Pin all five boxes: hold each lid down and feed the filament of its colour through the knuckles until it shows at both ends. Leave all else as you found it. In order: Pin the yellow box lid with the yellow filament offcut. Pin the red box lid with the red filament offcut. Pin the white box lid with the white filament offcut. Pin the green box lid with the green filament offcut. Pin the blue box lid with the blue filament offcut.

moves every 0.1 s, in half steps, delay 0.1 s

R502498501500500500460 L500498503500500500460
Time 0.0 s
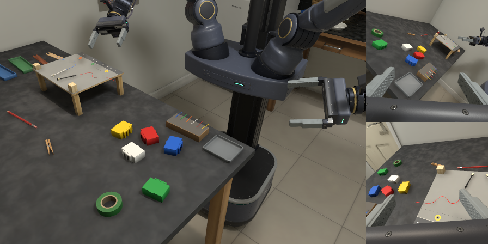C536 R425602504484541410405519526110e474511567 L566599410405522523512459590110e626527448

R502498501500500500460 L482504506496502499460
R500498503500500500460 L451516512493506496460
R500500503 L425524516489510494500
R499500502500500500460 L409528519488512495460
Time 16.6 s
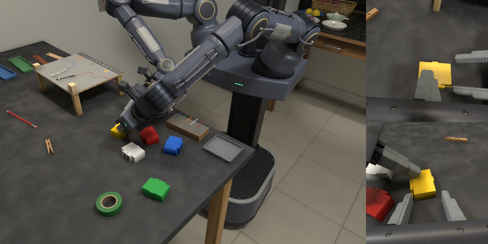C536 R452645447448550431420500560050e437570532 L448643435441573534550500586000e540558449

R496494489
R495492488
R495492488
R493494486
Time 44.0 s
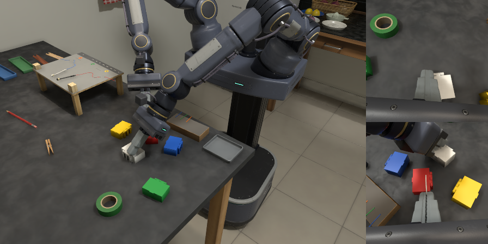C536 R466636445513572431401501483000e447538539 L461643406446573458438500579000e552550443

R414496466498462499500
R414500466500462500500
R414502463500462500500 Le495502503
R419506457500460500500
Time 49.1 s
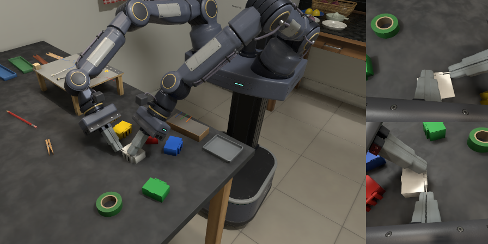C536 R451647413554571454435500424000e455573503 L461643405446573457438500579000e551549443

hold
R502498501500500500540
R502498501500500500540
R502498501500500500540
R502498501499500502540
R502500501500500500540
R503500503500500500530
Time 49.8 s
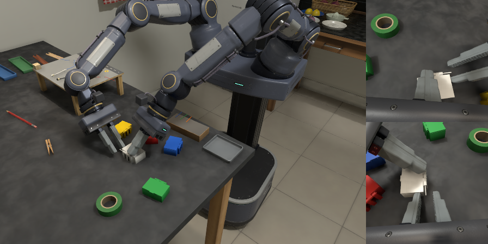C536 R451646413554571454436500424028e455573503 L461643405446573457438500579000e551549443

hold
hold
hold
hold
R507496514497498495500
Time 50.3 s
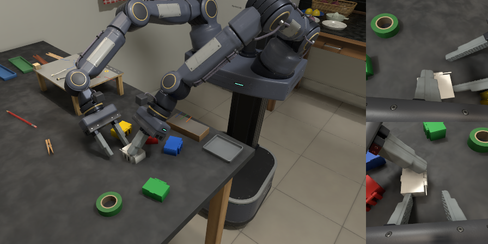C536 R452647413554571454435500424050e455573503 L461643405446573457438500579000e551549443

R519492537490492487500
R522490542484486482500
R514494524484484479500
R509498505488488483500
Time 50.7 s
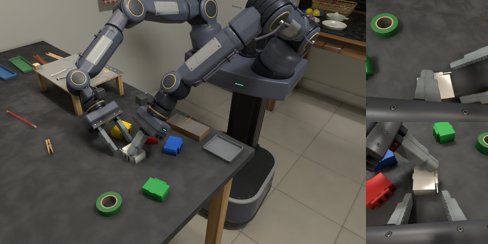C536 R454645418561564453439500421050e451572508 L461643406446573457438500579000e551549443

R509496495
R512492492497498497500
R514492493
R514494493
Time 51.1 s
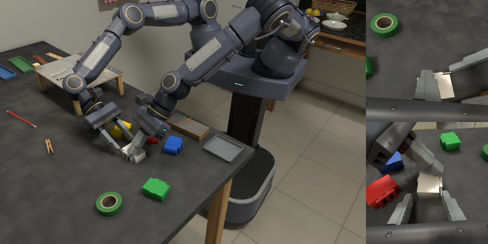C536 R456645418569556453444500417050e450578507 L461643406446573458438500579000e551549443

R515492491
R515494491
R515494491
R514496493
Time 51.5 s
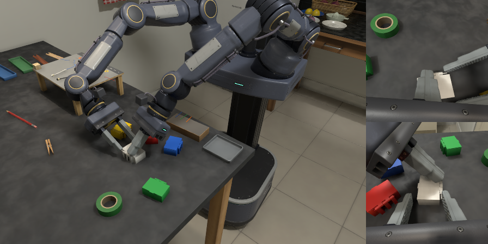C536 R458644416569556453444500417050e451577506 L461643406446573458438500579000e551549443

hold
hold
hold
R491488508 L500488503
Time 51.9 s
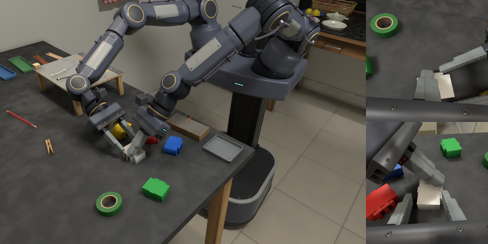C536 R459643415569556453444500417050e452577506 L461643406446573458438500579000e551549443

R482476516502502501460 L503472500
R487466523503516505500 L512460489497492503500
R504462527506530508500 L525464476493482505500
R520460532508536509500 L539476462491476508500
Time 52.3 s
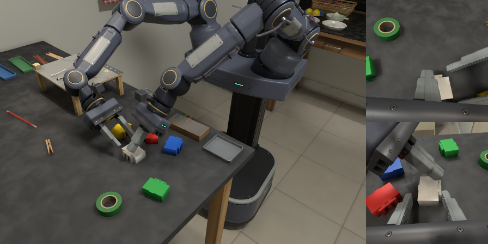C536 R457640417566557451441500420049e450571509 L462639405447572456437500578000e553546444

R532462534511538509500 L549488450491476508500
R540466536512538507500 L554496441491476508500
R545472537511538506500 L553498442492478506500
R545480540509538505500 L553500442492476506500
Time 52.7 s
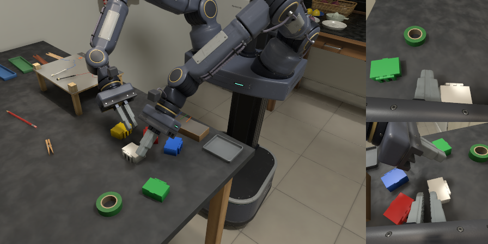C536 R462632424548564440421501438010e450548520 L470635395451567444425501566000e556544443

R548484542509538505500 L551500444492476506500
R548488542507538504500 L549504450491476508500
R547492541506536502500 L540506458492480506500
R547496544506538502500 L527504473495486503500
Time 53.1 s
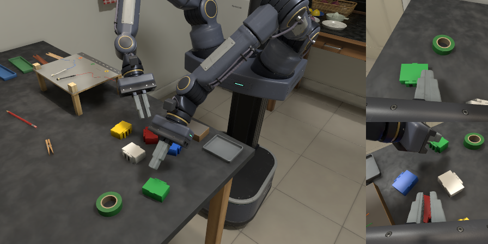C536 R472629432528569433408501462010e455534528 L480636383458561433415500553000e560546439

R547500541504538501500
R547502541503538500500e486508514
R545506543500538500500e483518502
R547506541499538502500e486522489
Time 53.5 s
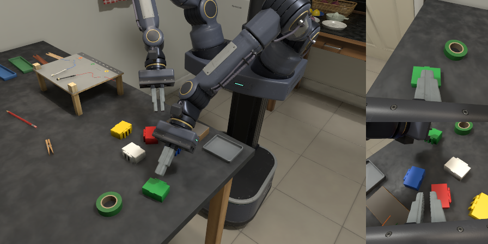C536 R481629440509571431401502489010e454532533 L484637380462559429412500547000e560548438

R545510540497538500500 L502500501499500502540
R545512540496538502500 L502500501499500502540
R545514540495538503500 L502500501500500500540
R545520537492538504500 L502498501500500500540
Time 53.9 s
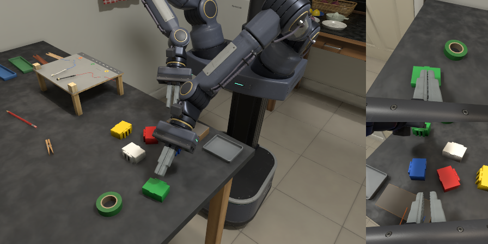C536 R490631449490570430401502516010e452538528 L484637380462558428412500547008e560548438

R543526538492540504500 L502498501500500500540
R539530535491540505500 L502498501500500500540
R536534532492538506500 L502498501500500500527
R534538531491538508500
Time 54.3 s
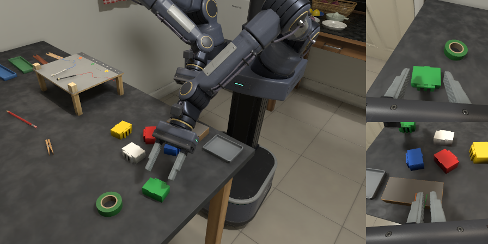C536 R499636456469566431409501542010e457549510 L484637380462559429412500547065e560548438

R528534529491536508500 L502498501
R517520517495524506500
R506508508
hold
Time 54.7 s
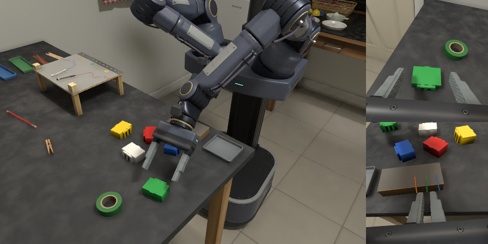C536 R505642461451561437421500561010e470563493 L484637380462559429412500547078e560548438

hold
hold
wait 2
L495510493
L491524485
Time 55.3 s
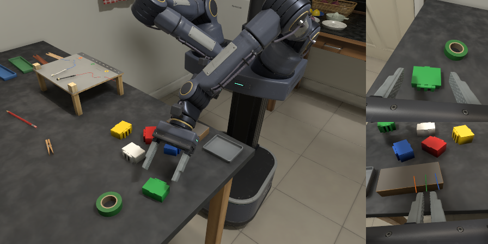C536 R505643461450560438422500562010e470563492 L484637380462559429412500547078e560548438

L491534485
L493532486
L495530491
L495528491
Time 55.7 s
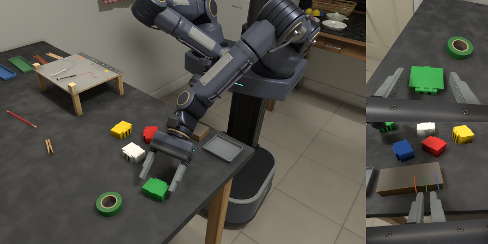C536 R505643461450560438422500562010e470563492 L482643376462559429412500547078e558554437

hold
L500504500
L502498501
L502498501500500500477
hold
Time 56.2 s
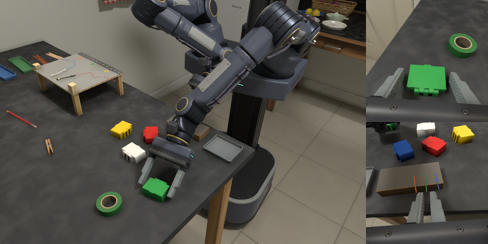C536 R505643461450560438422500562010e470563492 L481647375462559429412500547078e557557436

hold
hold
hold
hold
hold
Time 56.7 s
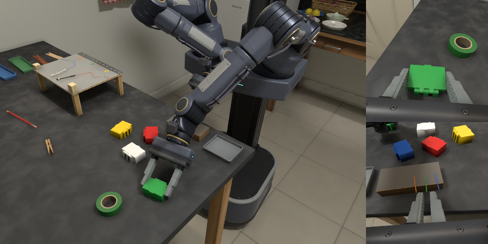C536 R505643461450560438422500562010e470563492 L481647375462559429412500547060e557557436

hold
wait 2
L504490501500514500500
L510484500500526500500
R500506500 L520484501500534500500
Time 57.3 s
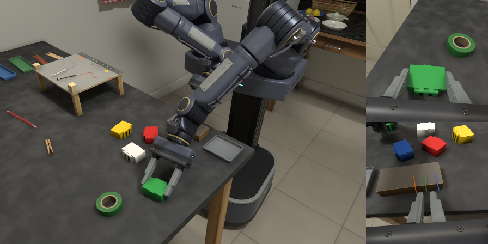C536 R505643461451560438422500562010e470563492 L482646375458559431415500552060e558557435

R498512496 L523492503502534501500
R495512493 L527500502502534501500
R492510491 L526504500500534500500
R492506491 L517508501499522502500
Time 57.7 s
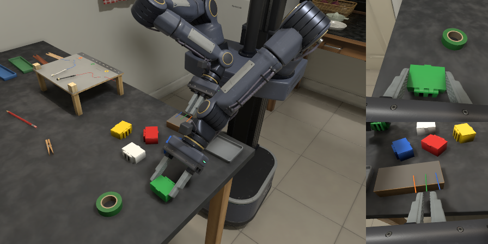C536 R504645460450560438422500562010e470564492 L486645375442559443430500571060e571555429

R495502493 L509510502
hold
R499498502
L502500501
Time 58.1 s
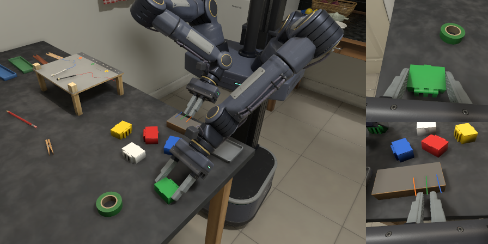C536 R503645458450560438422500562010e469564493 L488646375438558447435500576060e579559426

R499500502498500499490 L502500501500500500514
hold
hold
hold
hold
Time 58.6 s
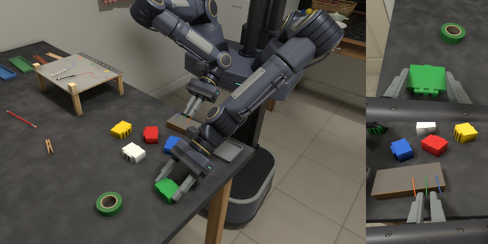C536 R503646458451560437422501562008e469565493 L488647375438558447435500576064e579559426

hold
hold
hold
R500476500 L505478507
R498456493500498500500 L508460509500500500460
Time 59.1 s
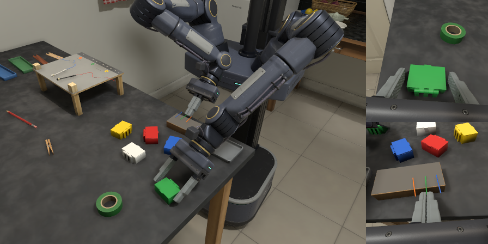C536 R503646458451560437422501562000e469565493 L488647375438558447435500576074e579559426

R492448475499484502500 L508458509500500500460
R485460459502470501500 L505474507501502498460
R478474445500462500500 L505484504506510489500
R476484438500462500500 L506482502512518482460
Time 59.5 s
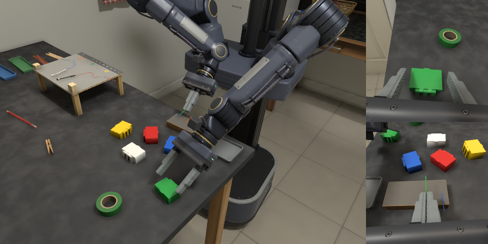C536 R501637452459561432414500551000e464555500 L490640377438559448435500576063e580553428

R475494436500460500500 L508482499515524479460
R478496435500460500500 L511484496514522480460
R478498435500460500500 L515494494509514486500
R478498435498460499500 L512502495
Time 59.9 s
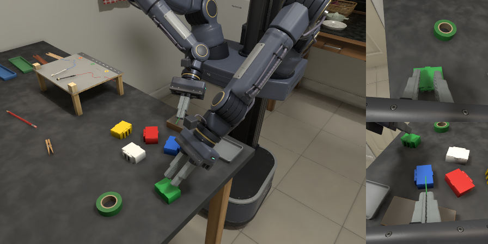C536 R496635438479561423403499525000e456550511 L491637376441572464448500585015e571543435

R477500437498460499500 L512512495
R477500437500460500500 L507516498
R477498434500460500500 L504516501500500500500
R477498434500460500500 L502516501
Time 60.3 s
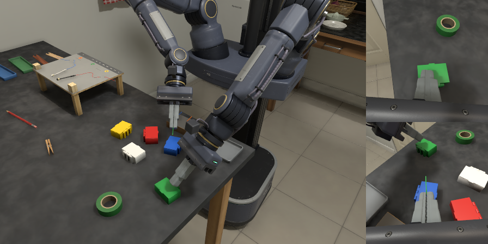C536 R491635425501560420400499498000e452549517 L493640375441573465449500586000e571544435

R475500436501460498500 L502516501
R478502435500460500500 L502516501
R480502437500462500500
R478506438500462500500
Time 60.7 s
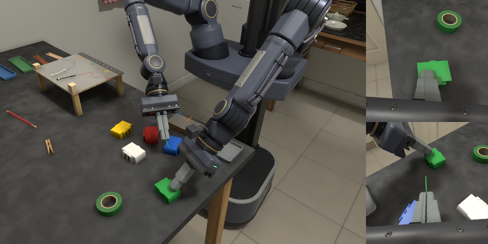C536 R486636411523561424405499470000e452551515 L493643375441573465449500586000e571546434

R478514438500460500500
R480528442500460500500
R491538448498460499500
R499542460500466500500
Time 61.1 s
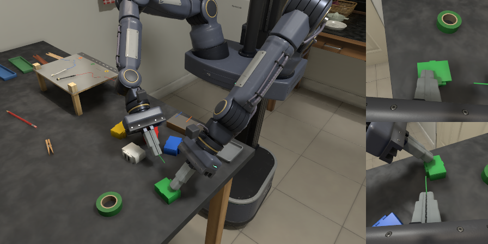C536 R482640399544561434417500445000e455561506 L493643375441573465449500586000e571547433

R509536471500478500500
R512522479
R509510489
hold
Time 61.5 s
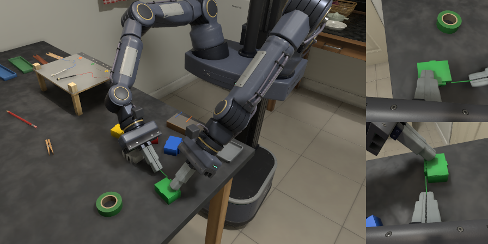C536 R483647393553561441425500434000e460575498 L493643375441573465449500586000e571546433

R502498501
hold
hold
R504498498
R507498495
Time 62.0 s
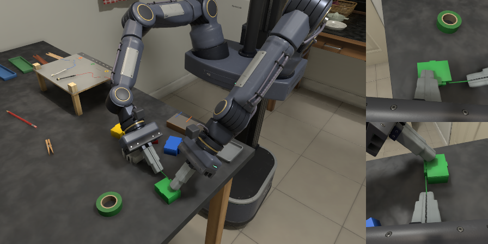C536 R483647392552561440425500434000e460575497 L493643375441573465449500586000e571547433

R507498495
R505498497
R507498495
R507498495
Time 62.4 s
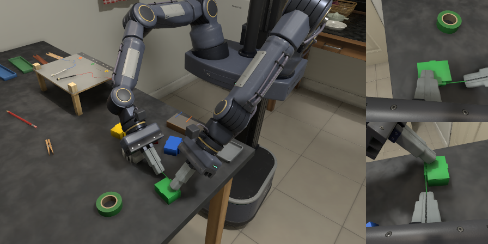C536 R484647391552561440425500434000e461576496 L493643375441573465449500586000e571547433

R505498497
R503498500
hold
hold
R504498498
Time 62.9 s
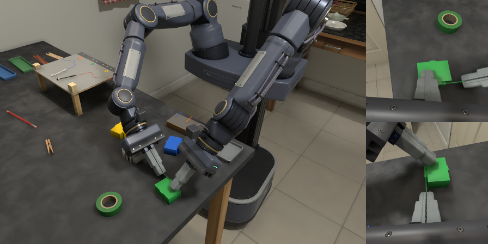C536 R485647390552561440425500434000e462576495 L493643375441573465449500586000e571547433

R508498494
R510498490
R509500492
R508500494
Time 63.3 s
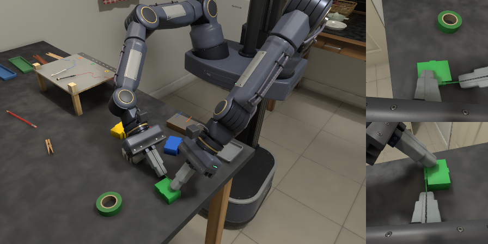C536 R486647389552561440425500434000e463577494 L493643375441573465449500586000e571547433

R508498494
R508498494
R507498495
R504498498 L500504503
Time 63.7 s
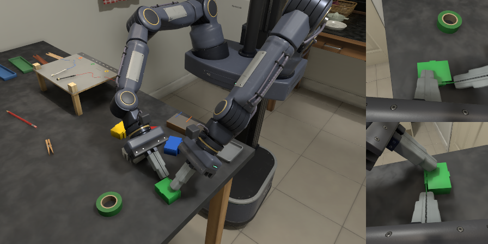C536 R488647387552561440425500434000e465577493 L493643375441573465449500586000e571546433

hold
hold
R500498500500500500540
R500498500500500500540
R502498501500500500540
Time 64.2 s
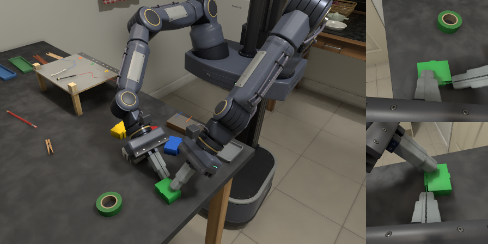C536 R488647387552561440425500434000e466578493 L493643375441573465449500586000e571547433

R502498501500500500540
R502500501500500500534
hold
hold
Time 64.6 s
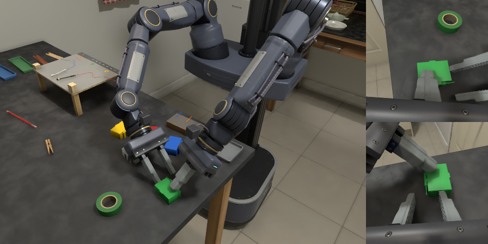C536 R488647387552561440425500434040e466578492 L493643374441573465449500586000e571547433

hold
R488496495497502497500
R464490484491508492500
R458488481486514489500
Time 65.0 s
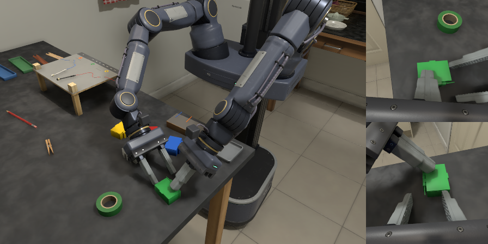C536 R486647386552560439424500435050e466578492 L493643374441573465449500586000e571547433

R476492488486516489500
R498494496489512491500
R507494495
R509492492
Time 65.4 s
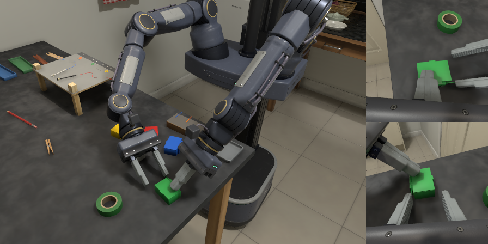C536 R482645383550550430418500442050e462583495 L493643375441573465449500586000e571547433

R512494492
R511494493
R510492490
R510492488
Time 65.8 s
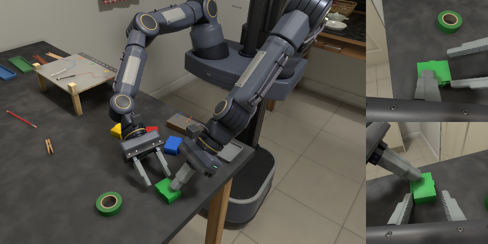C536 R484644381550550430418500442050e463583494 L493643374441573465449500586000e571547433

R510494490
R508496494
hold
hold
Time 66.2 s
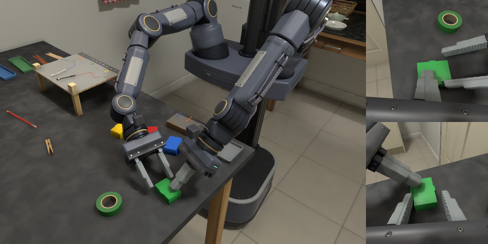C536 R486643379550550430418500442050e466583492 L493643374441573465449500586000e571547433

hold
R493488512 L500488503
R487478523500504500460 L501472506500502500500
R486466535503516503500e458446535 L500462518500516503500
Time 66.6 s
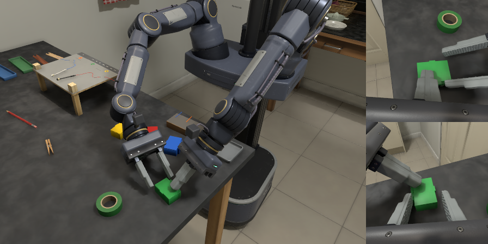C536 R485642380550550430418500442050e465582492 L493642375441573465449500586000e571546434

R497466547507528504500e460420545 L502468538501530506500
R509470567509534505500 L505478556498536509500
R515480588510536503500 L503486572500536510500
R518490601512534502500 L502494582500536510500e569520476
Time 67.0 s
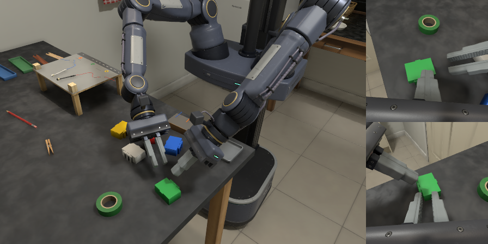C536 R485636391534555424409500460010e457567502 L494636383432570477467499594000e580544432

R520496607510536500500 L501496587500538510500e565526478
R521500606509536502500 L504496583500540510500
R523500607507538501500 L502498585500540510500
R523500607507538501500 L504500586500540510500
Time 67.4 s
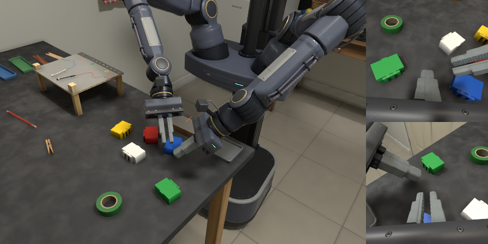C536 R489635412513560421401501485010e454552512 L494635400424565497494498600000e593547428

R523502604506536499500 L502502585498538509540
R524502606506536499500e504482508 L502504579500538510540
R522502602503536500500e509488495 L502506567500536510540
R524502603502536501500 L502504541501524506540
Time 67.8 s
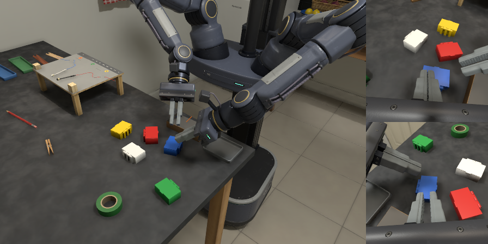C536 R493635434493563422401502511010e453546517 L494636416422560517520499598008e600552426

R523504604499538502500 L500502518500512503540
R524510603499538502500 L499498504500504500540
R523520597497538503500 L502498501500500500534
R519532581497538503500
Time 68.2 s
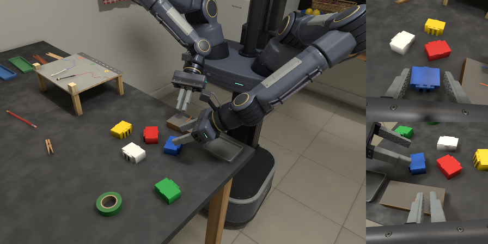C536 R497636454472562427407501536010e456547512 L495637420423559523529500596065e600555425

R514540561496536505500
R509528530497524503500
R507514514
hold
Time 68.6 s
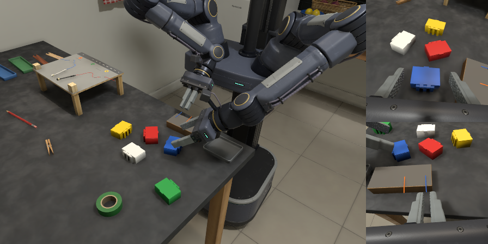C536 R500642465456560433416500555010e463560499 L495637420422559523528500596078e601555425

hold
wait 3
R500500500
hold
R502500501
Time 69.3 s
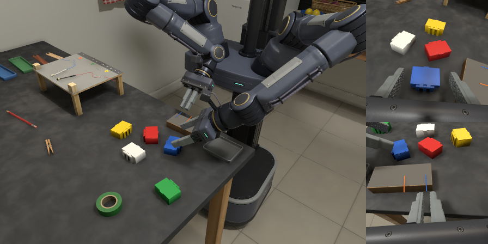C536 R500642465456560433416500555010e463561498 L495637420422559523528500596078e601555425

hold
hold
L492512504
L483526504
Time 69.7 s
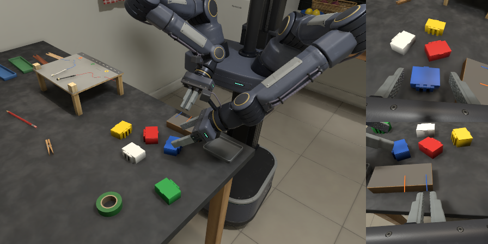C536 R500643465456560433416500555010e464561498 L495637420422559523528500596078e601555425

L479534506
L485532506
L486532507
L488528505
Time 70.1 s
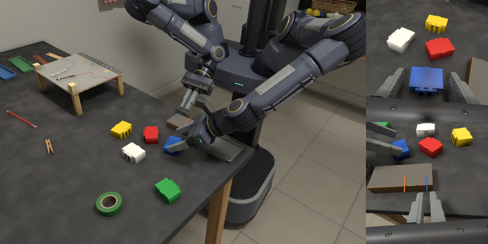C536 R500643465456560433416500555010e464561498 L491643421422559523528500596078e597560423

L492516504
hold
hold
L502498501498500499477
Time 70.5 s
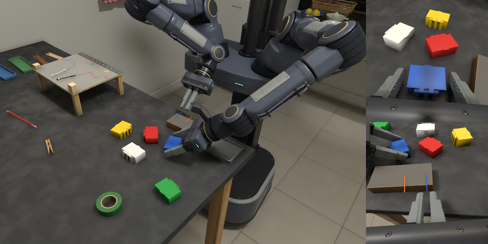C536 R500643465456560433416500555010e464561498 L490647421422559523528500596078e595564422

hold
L500498503500500500500
hold
hold
